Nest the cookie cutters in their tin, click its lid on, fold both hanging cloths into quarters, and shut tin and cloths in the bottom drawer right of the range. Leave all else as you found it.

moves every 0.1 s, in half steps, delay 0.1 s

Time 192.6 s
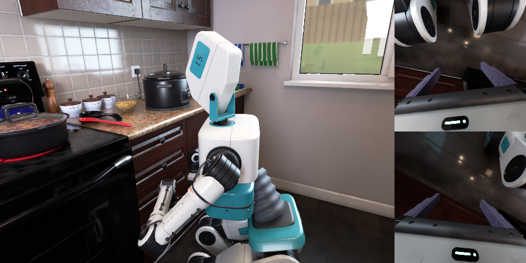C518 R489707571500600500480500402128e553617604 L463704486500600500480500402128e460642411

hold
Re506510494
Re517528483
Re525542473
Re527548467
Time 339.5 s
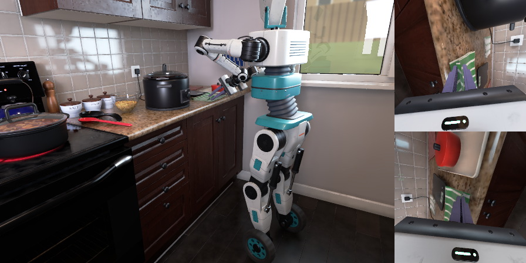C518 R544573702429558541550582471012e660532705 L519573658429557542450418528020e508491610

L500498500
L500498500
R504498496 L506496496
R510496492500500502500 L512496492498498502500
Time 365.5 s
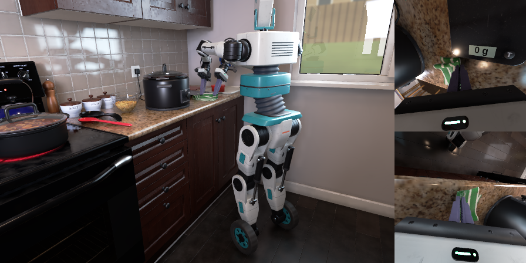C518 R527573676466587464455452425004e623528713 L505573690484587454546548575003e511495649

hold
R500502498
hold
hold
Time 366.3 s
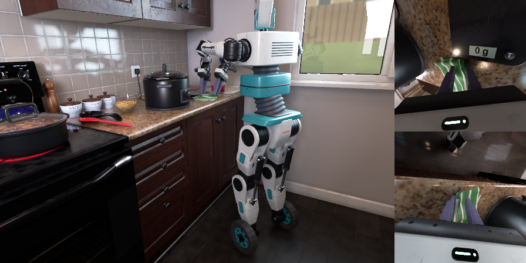C518 R527573676467587464454452425032e622528712 L505573690484587454546548575032e510495649

R500496500 L500498500
L500496500
R500498500
R500498502 L500498500
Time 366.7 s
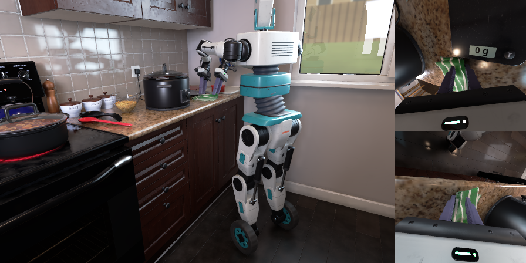C518 R527573676467587464454452425032e622528713 L505573690483587454546548574032e510494649

R502492504 L502492504502500498500
R506486508504502498500 L506486508504500498500
R510480512508502494500 L508480512506500496500
R509476514508500494500 L509474514508500494500
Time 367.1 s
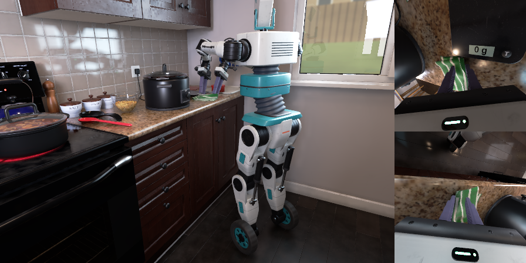C518 R528570678467588466453454425032e622527713 L506571691484588456547546575032e510493649

R508474510510500494500 L508470512510498492500
R506472504512500492500 L504472506512498492500
R502474498512498492500 L498474500512500492500
R498476494512498492500 L496476494512500492500
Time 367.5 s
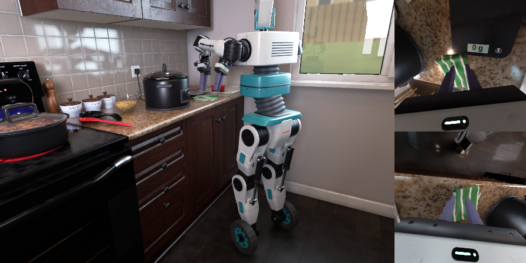C518 R530564679473593475451464421032e618520714 L507564693490593464549536580032e504486644

R498478492512500492500 L494476494512500492500e463466467
R498478492512500492500 L494476494512500492500
R498478492510500492500 L496480494510500492500
R498482492508500494500 L496482494508500494500
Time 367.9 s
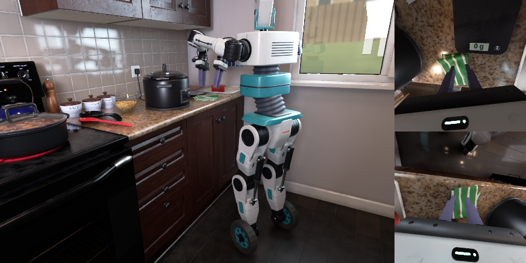C518 R529559678477596483450473418032e614515713 L506559692495596472550527582032e498481639

R498488494506500496500 L498486496506500494500
R500490498506500496500 L498492498504500496500
L498496500
L500498500
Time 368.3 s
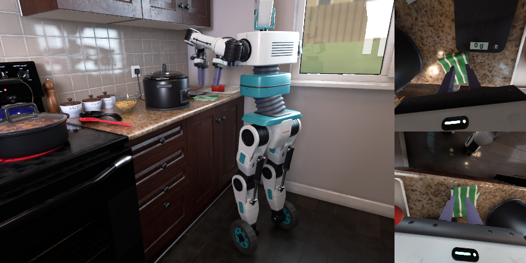C518 R529557677481597488449479417032e609511712 L505556691498597477551521583032e493479634

R500500500 L502500500500500500500
hold
L498498500
R494504498 L498494504502500498500
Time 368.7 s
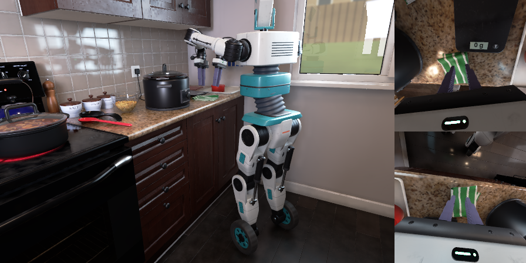C518 R529557677481597488449479417032e609511712 L505556691498597477551521583032e493479634

R490508496498500500500 L498488510506500496500
R484512491498498498500 L495480514508500492500
R478516489498498498500 L495474518510500490500
R476518489498498498500 L495470522512498490500
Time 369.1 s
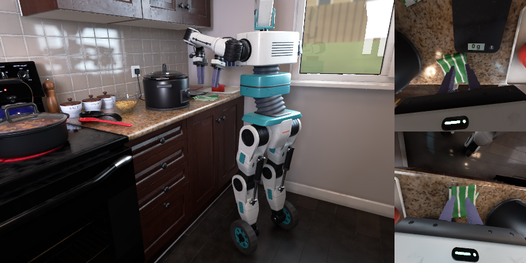C518 R525559675482597486449479417032e606512710 L504552694503598482552514584032e491478632

R474520489498498498500 L497470524514500491500
R474520489498498498500 L499472524514500491500e493488486
R476520491496498498500 L501474524514500493500
R478522493 L503476526516500493500
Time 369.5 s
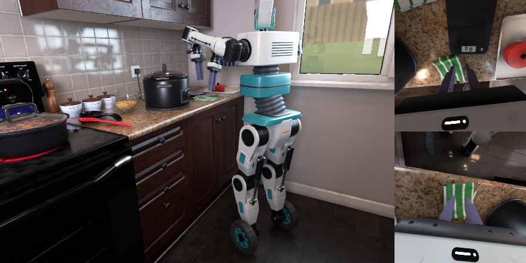C518 R520564673484597483450478416032e600513706 L504546700510599493552501585032e490476629

R478524493498498500500 L505476526516500491500
R478526495498498500500 L503476526514500493500
R480528497498498498500 L503478524514500493500
R484526497498498498500 L503480522514500493500
